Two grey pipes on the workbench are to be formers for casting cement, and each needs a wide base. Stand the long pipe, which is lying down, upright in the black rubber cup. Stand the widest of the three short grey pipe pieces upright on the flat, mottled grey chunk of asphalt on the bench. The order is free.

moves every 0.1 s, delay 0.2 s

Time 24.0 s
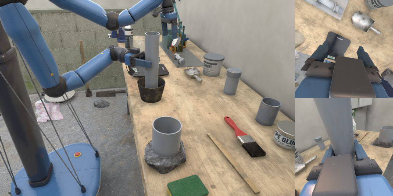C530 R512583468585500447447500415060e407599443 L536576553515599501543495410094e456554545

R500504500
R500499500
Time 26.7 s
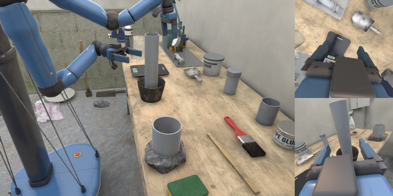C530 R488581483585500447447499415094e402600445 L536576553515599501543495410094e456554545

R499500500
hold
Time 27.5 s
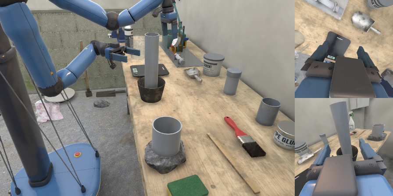C530 R487581483585500447447499415094e402600445 L536576553515599501543495410094e456554545

hold
hold
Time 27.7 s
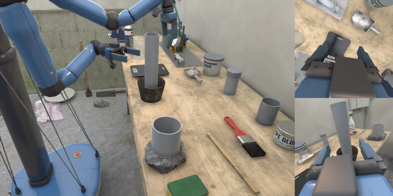C530 R487581483585500447447499415094e402600445 L536576553515599501543495410094e456554545

done
